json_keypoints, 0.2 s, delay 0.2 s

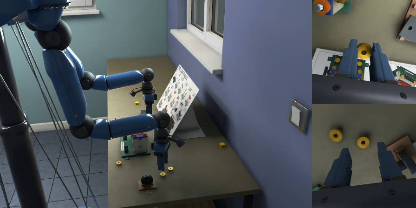R 432 -312 69, 0 0 -100, -70 -72 0, 43. L 560 81 126, 0 0 -100, 30 95 0, 23. Base. Camera -76 -1279 868, 41 81 -42, 89 -46 -3
{"right": {"points": [431.5, -311.5, 189.0, 453.9, -289.1, 69.0, 410.0, -334.3, 68.9]}, "left": {"points": [559.5, 81.0, 245.9, 566.2, 101.4, 125.9, 553.3, 60.2, 126.0]}, "base": [0.0, 0.0, 0.000]}

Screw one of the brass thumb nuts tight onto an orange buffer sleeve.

{"right": {"points": [430.9, -311.6, 163.8, 453.8, -289.1, 43.9, 409.7, -334.2, 43.7]}, "left": {"points": [511.5, 48.8, 277.4, 513.5, 66.7, 157.3, 508.6, 29.8, 157.5]}}
